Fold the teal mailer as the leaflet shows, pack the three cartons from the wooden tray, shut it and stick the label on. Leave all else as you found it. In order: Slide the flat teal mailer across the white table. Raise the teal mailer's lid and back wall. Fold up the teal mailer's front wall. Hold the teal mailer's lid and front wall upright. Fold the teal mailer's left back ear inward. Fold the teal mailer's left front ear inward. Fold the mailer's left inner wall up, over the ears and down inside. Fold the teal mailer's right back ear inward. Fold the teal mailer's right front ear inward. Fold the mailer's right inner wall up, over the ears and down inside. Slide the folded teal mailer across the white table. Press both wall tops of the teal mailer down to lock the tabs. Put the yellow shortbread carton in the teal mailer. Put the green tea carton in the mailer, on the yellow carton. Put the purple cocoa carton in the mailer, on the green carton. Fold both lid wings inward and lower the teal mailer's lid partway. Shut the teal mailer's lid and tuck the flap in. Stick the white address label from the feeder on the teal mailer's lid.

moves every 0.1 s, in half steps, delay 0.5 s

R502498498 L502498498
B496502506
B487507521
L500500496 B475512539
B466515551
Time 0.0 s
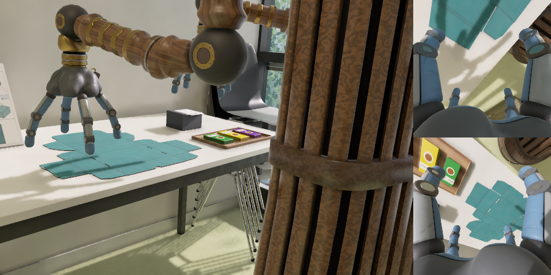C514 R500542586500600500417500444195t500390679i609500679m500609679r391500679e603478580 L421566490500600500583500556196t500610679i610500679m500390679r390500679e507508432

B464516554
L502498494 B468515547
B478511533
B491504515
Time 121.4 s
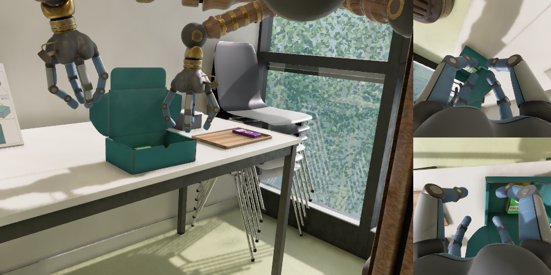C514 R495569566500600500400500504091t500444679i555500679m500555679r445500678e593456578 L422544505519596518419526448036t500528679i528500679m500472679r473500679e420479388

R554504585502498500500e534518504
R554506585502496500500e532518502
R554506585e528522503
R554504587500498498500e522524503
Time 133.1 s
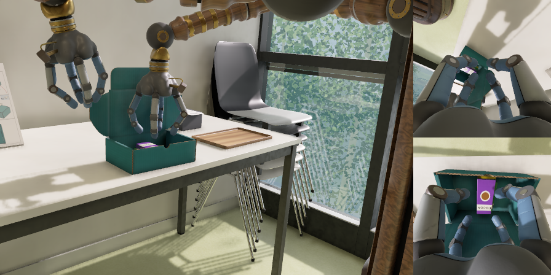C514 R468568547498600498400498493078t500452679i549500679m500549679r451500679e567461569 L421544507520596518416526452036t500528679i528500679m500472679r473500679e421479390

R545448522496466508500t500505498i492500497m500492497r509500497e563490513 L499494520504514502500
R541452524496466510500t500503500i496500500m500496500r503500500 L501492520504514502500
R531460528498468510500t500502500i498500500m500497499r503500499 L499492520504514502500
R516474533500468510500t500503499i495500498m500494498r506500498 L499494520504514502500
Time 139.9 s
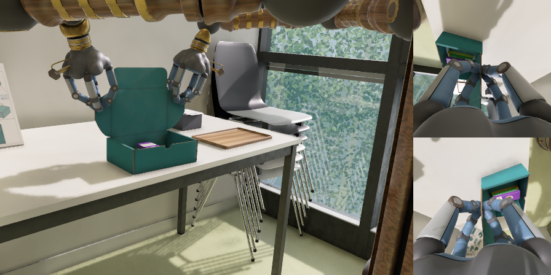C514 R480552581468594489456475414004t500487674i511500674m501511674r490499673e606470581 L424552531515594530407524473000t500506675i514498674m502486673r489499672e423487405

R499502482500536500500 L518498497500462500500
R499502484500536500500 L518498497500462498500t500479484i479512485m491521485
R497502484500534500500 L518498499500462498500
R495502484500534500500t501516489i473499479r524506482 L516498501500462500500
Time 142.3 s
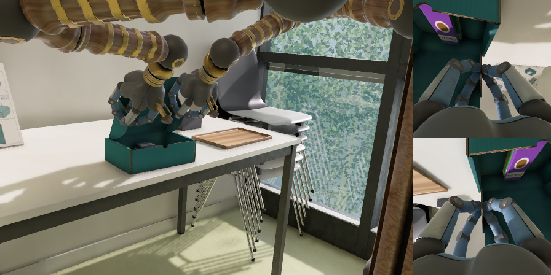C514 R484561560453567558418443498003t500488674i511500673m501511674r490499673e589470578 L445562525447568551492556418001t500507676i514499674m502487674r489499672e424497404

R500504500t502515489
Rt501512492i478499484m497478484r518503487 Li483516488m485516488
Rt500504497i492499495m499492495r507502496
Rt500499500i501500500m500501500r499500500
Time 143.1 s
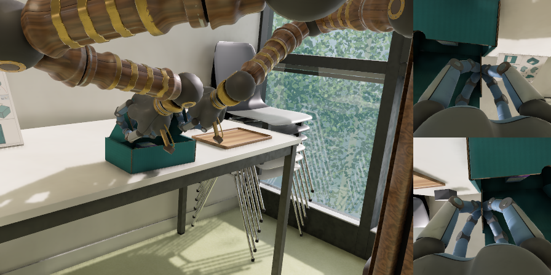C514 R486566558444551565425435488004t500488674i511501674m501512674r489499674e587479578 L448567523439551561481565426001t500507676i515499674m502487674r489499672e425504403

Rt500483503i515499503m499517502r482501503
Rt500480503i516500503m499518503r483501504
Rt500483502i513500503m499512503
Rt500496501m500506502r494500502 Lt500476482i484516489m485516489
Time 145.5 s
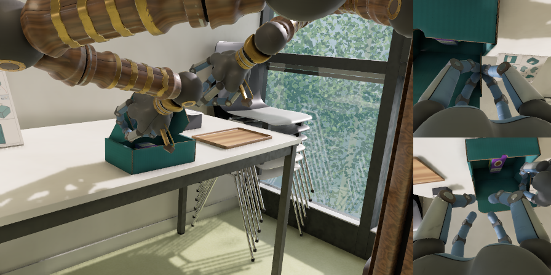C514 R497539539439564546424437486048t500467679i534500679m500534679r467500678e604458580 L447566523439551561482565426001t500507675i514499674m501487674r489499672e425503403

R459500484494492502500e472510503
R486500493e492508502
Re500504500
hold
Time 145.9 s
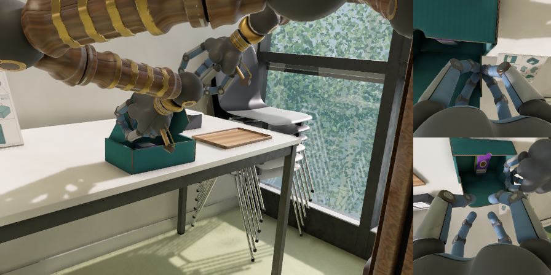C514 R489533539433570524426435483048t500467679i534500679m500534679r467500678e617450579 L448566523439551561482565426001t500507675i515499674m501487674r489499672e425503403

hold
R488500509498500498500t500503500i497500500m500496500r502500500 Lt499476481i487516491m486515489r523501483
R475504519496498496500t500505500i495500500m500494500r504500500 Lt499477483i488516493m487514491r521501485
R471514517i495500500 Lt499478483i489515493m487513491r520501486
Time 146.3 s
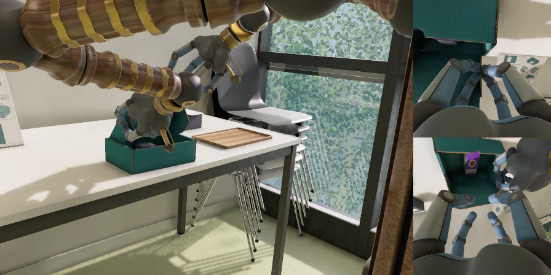C514 R484533536432570519427434482048t500467679i534500679m500534679r467500678e613451579 L448566523439551561481565426001t500507675i515499674m502487674r489499672e425503403

R474520509t500505500i495500500m500495499r504500500 Lt499479484i490515494m487512492r519501487
R476524505i496500500r504500500e470522503 Lt499479484i491515494m488512492
R480524505t500502499i497500498m500496498r503500499 Lt499479485m488511493r518501488
R488514501t500507497i489500495m500488495r510500496 Lt499480485
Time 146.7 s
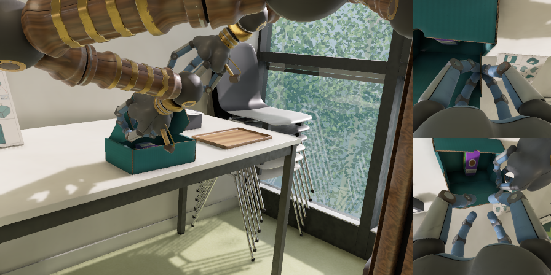C514 R481534538432571518426435483042t500469679i532500679m500531679r468500679e612450579 L448566523439551561482565426001t500507675i515499674m502486674r489499672e425503403

Rt500501500i498500500m500499500r501500500 Lt499480485
Rt500504499i494500498m500495498r506500498 Lt499480485i492514495
Rt500508496i488500494m500489495r512500494 Lt499484489i494505496m496508495r514501491
Rt500517491i476500486m500477487r524500486 Lt500495497i498504499m497503499r505500498
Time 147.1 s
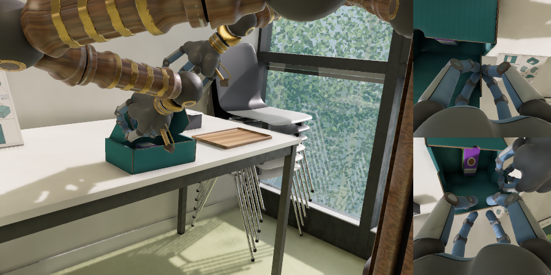C514 R476539540433572517426435483033t500474679i527500679m500526678r473500678e607454579 L448566523439551561482565426001t500507675i515499674m502486674r489499673e425503403

Lt500501500i500501500m499500500r499500500
Rt500505497i491501495m501492495r507500496 Lt500502500i501501500m499499500
Rt500504498i492502496m501493496r507500497 Lt500502500i502501500m499498500r499500499
Lt500502500i502501500m498498500r499500499
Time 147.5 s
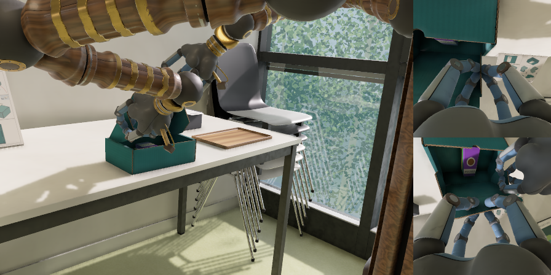C514 R475539540432572517426435483018t500480676i518500675m500518675r481500675e607455579 L448566523439551561482565426001t500507675i515499674m502486674r489499673e425503403

Lt500508500i507501501m498493501r494500501
Lt500519501i514501502m497484502r487500503
Rm502492495 Lt500522501i513501503m498484503r487500504
Lt500518502i508501503m499491503r491501504
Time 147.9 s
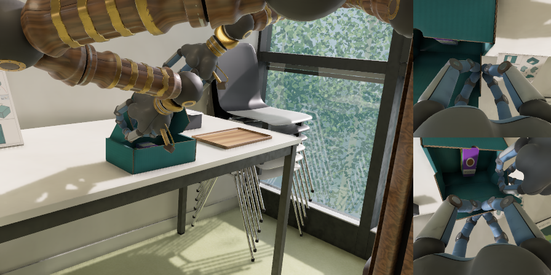C514 R475539540432572517426435483006t500486673i512499672m499512672r488500672e607455579 L448566523439551561482565426006t500510676i517498675m503484675r486499674e425503403

Lt500505501i502501502m500498502
Ri491503495 Lt500497501i499500501m500503501
L500498498t500495501
Lm500502500
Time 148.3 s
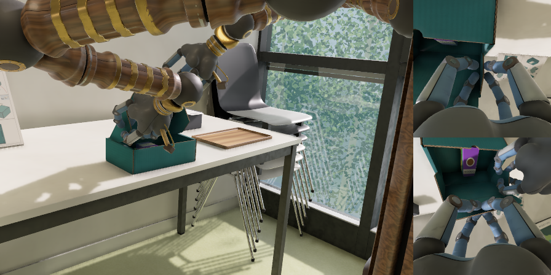C514 R475539540432572517426435483006t500486673i512499673m499512672r488500672e607455579 L447566523439551561482565426037t500527677i528499676m500471676r475499676e425503403

hold
Rt500504498 L504496496
L517486483
L530476466
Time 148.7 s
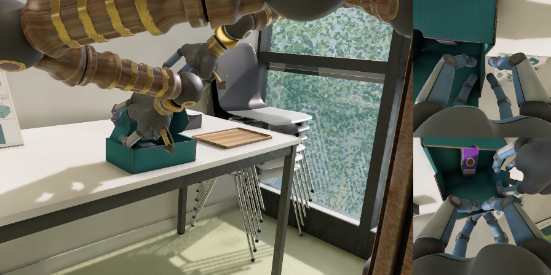C514 R475539540432572517426435483006t500486673i512499673m499512672r488500672e607455579 L447566523439551561482565426041t500531679i530500678m500470678r471500678e425503403

Rt500505497i490503494m502490494r509499495 L536472460e498496494
Rt500504498i491503495m502492495r508499496 L530472458498502498500t500497500i498500501m500502501r502500501e493486486
L498478452493508488500t500495500i496500501m500504501r504500501e483462441
L465484444487514479500t500495500i495500500m500505500r505500500
Ri491504494 L449486438485518473500t500495500i494500500m500506500r506500500
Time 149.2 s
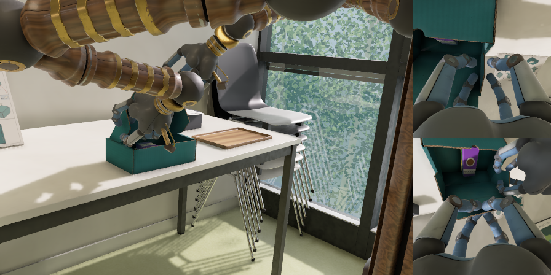C514 R475539540432572517426435483006t500486674i512499673m499512672r488500672e607455579 L450565520439551561482565426039t500530679i530500678m500471678r471500678e425503402

Rr508499495 L447486445485518473500t500496498i494500497m500506497r506500497e488414374
Rt500506496i488504492m502489492r510499493 L447488473481514473500t500491495i486500493m500514493r514500493e492402422
Rt500504497i490504493m502490494r509499494e496504500 L448490505477510473500t500499500i499500500m500501500r501500500e497400482
Rt500503498i491504495m502491495r507499496 L449490529475506473500t500502502e499402524
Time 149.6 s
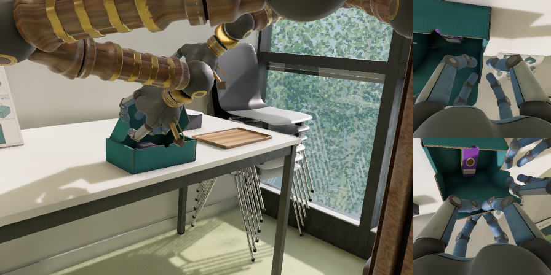C514 R475539540432572517426435482006t500486674i512499673m499512673r488500672e607455579 L453560511445557561482564425033t500526679i527500679m500473679r473500679e422496389

L448488541473504475500
Rt500504498i490504494m502490494r509499495 L450488546473504475500r497500501
Rt500506496i487504491m502487491r512499492 L450490546473504475500
Rt500508495i484504489m502484489r514499491 L448490545473502477500
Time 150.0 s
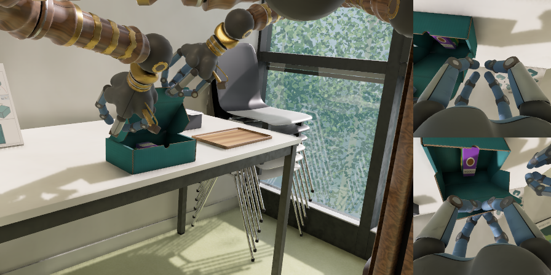C514 R475539540433572518426435482006t500487674i512500673m499512672r488500672e607455579 L442558502465574558486557419015t500518676i517500675m500484675r484500675e421476372

Rt500509494i483504488m502483488r515499489 L452492546473502477500
Rr515499490 L467500562475502481500e511522604
Rt500508495 L480512579477502487500e520530623
L488518591480502493500e533532643
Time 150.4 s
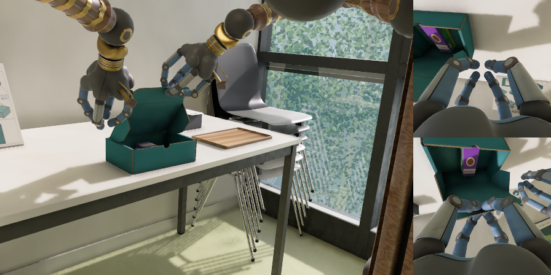C514 R475539540432572517426435482006t500487674i512500673m499512673r488501672e607455579 L431557510483589543493542410023t500522679i522500679m500479678r479500678e422461385

L495520594480500495500
L502522592482500499500
L510526588484500501500
L526536581486500503500e575540633
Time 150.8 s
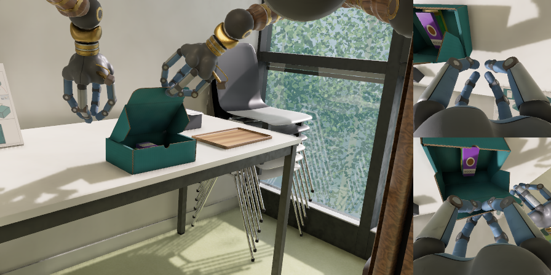C514 R475539540433572518426435482005t500487673i511500672m499512672r488501671e607455579 L422557522499597525497525403023t500522679i522500679m500479679r478500678e423464406

L544542576486498505500e584540626
Ri483505488 L554544571488498507500e592546614
L553546567490500506500e601552607
L555542555492500504500e601544591
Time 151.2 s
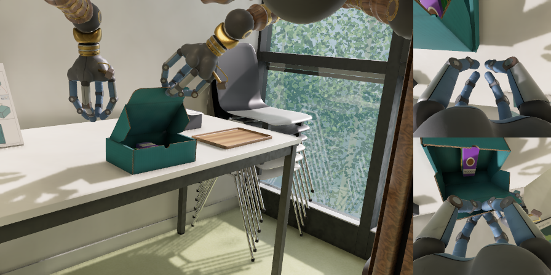C514 R475539540432572517426435483005t500487673i511500672m499512672r488501671e607455579 L420562542504599510496511401023t500522679i522500679m500479679r478500679e434473436

Rt500506497i486505491m503486491r512498493 L564536541
Rt500508495i483505488m503483488r515498490 L561528527
Rm503483489 L549526510
L528514501
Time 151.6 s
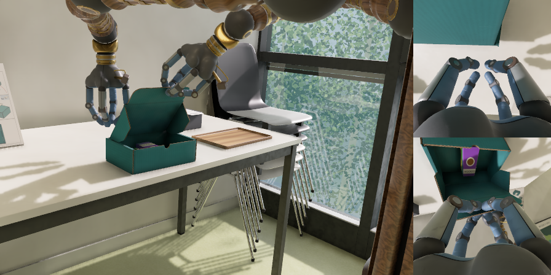C514 R475539540432572517426435483005t500487673i511500672m499512672r488501671e607455579 L429571559504600500497500400023t500522679i522500679m500479679r478500679e452481461

Rt500505497i486506491m503486491r512498493 L512506495
Rt500507496i484506489m503485490r514498491
Rt500502499i491506495m503491495r507498496
Rt500504498i488506493m503488493r510498494
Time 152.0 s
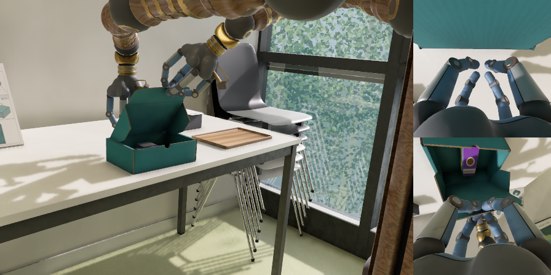C514 R475539541432572517426435483005t500488673i511500672m499512672r488501672e607455579 L442579568503600497497497400023t500522679i522500679m500479679r478500679e462486470

Rt500506496i485506490m503486490r513498492
Rt500508495i482506488m503483488r516498490
L500498494
Ri483506488r515498490
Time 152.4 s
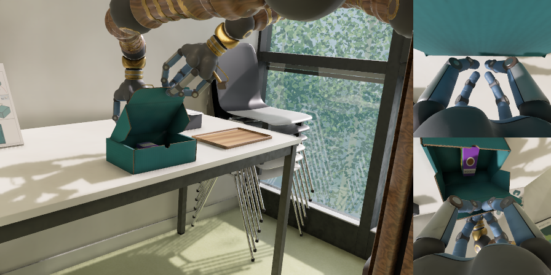C514 R475539541432572517426435482005t500487674i512500673m499512673r488501672e607455579 L444580568502600497497497400023t500522679i522500679m500479679r478500679e462486470

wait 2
R500504496509502512500
R502506494519506523500i483507488
R504506494523508527500e505598512
R504508494523506529500
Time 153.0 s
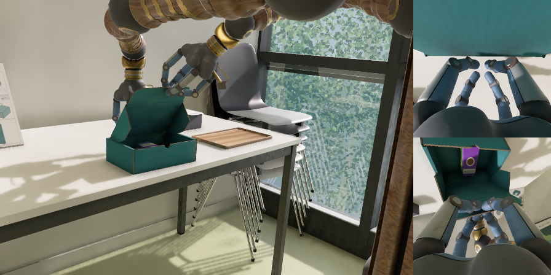C514 R475539541432572517426435482005t500488673i511500672m499512672r488501672e607455579 L444580568503600497497497400023t500522679i522500679m500479679r478500679e461486469

R504508492526506531500e506606502 Le510508508
R506508490528506533500i482508487m504482488e502606498
R504510490528504531500e504602494
R504512490528502531500m504481487r516497489e506596490
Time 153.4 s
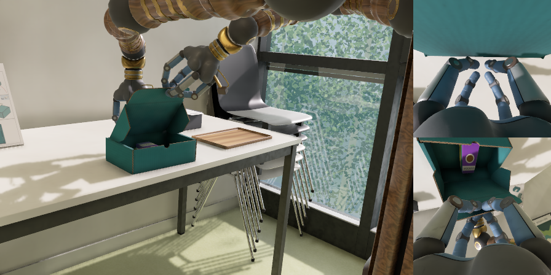C514 R475540540426562525433429478005t500488673i511500673m499512672r488501672e608468581 L444580568503600497497497400023t500522679i522500679m500479679r478500679e461486469

R506514492530502531500i482509487m505481486e503590486
R506516490529502529500t500506496
R504518492529502529500m506480485r517496488
R504518494530502531500i482510487e497574480
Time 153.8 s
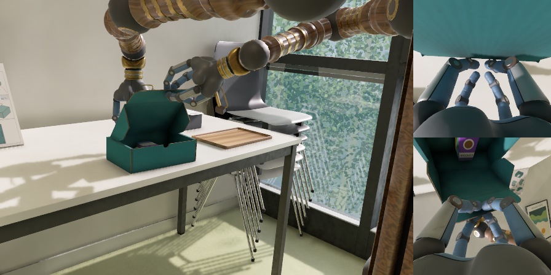C514 R476541540416539536449421467005t500488673i512499673m498513673r488501672e610489581 L444580568503600497497497400023t500522679i522499679m500479679r478500679e461486469

R504520494530502531500m506479485
R502520494529500529500t500508494m506479484r517495488 Li500502500
R500522496529500525500r516494489
R500524498529500519500i483511488m506479485 Li501502501
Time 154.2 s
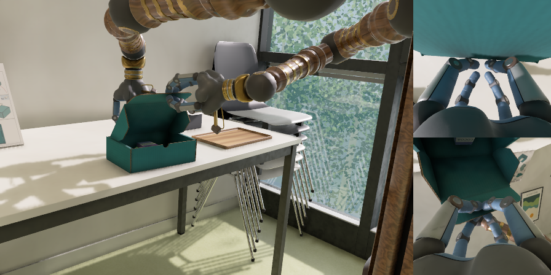C514 R477544539410514542465420451006t500488673i512499673m498513674r487502673e610506578 L444580568503600497497497400023t500522679i522499679m500479679r478500679e461486469

R498528500530502507500e476520491
R496532504530504497500e472506495 Li501502501
R492534508530510491500t500507496i483511488r515494490e470508493
R489532511526514491500t500505497i487504491m504485490r511496493
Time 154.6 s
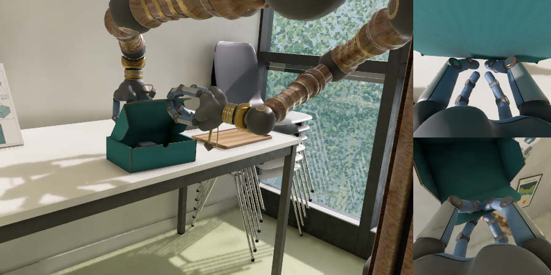C514 R477547538410486542481426435006t500488672i512499673m498513674r487502673e609518574 L444580568503600497497497400023t500522679i521499679m500479679r478500679e461486469

R492532508513516489500t500502499i496502498m502495497r504499498
R496530506499516486500t500500499i501500500m501500500r501500500 Li503503501
R500520504487518483500t500500499i501500500m501501500r500499500 Li503504501
R500512500481518477500t500502499i499500499m502498500r502498499
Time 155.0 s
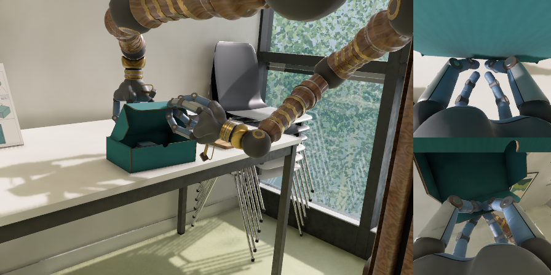C514 R477553538412474540481442421004t500489672i511500672m499512672r488501671e604520572 L444580568503600497497497400023t500522679i521499679m500479679r478500679e461486469

R502506498479516475500t500502499i499501499m502498499r502496499e498504498 Li503504501
R502504498479516475500t500501498i500502498m504499499r501496498
R502506500479516475500t500492499i511502500m505508500r492495500 Li504504501
R500508500477516475500t500495500i508503502m506505502r494494502 Li504505501
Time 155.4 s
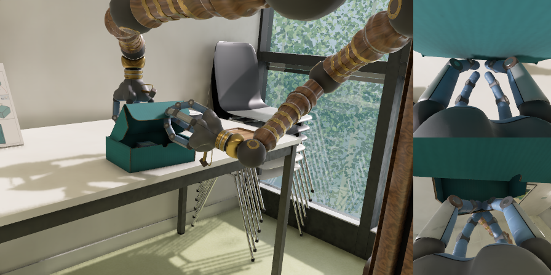C514 R476559540415478547468450419010t500486673i514499674m496516674r485505673e602526570 L444580568503600497497497400023t500522679i520499679m500479679r478500679e462486470

R500506498475516475500t500489501i515502503m507512503r487493504
R500502494475514475500t500483502i515500503m507518504r479493505e482508493 Li505505501
R500498494477514477500t500482502i512499503m507520504r478492505
R500496494477512479500t500492502i507499502m503512502r482491503 Li505504502
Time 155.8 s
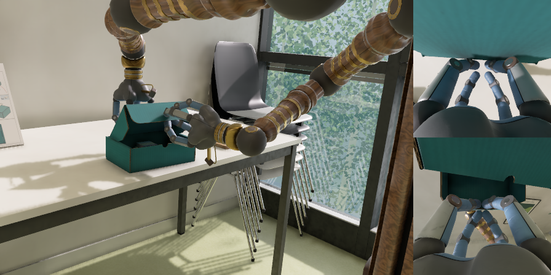C514 R477561540419499558451446431018t500482675i516498674m494519674r482507674e602527569 L444580568503600497497498400023t500522679i520499679m500479679r478500679e462486470

R500496496483508487500t500500501m501506501r488491502
Rt500503501i502500500m500502501 Li505504502
Rm499500501r498495501
R500500500i501500500m499499501r501497501 Li505503502
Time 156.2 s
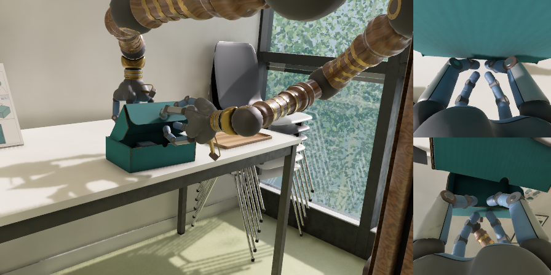C514 R477563540427523565435446446050t500464677i533500677m501534677r465504677e599529567 L444580568503600497497497400023t500522679i520500678m500479679r478500679e462486470

Rm499498500r504499500
Rm499497500r506500500
Rm499496499r508500500 L504498496
Rr509501499 L508488494496504498500
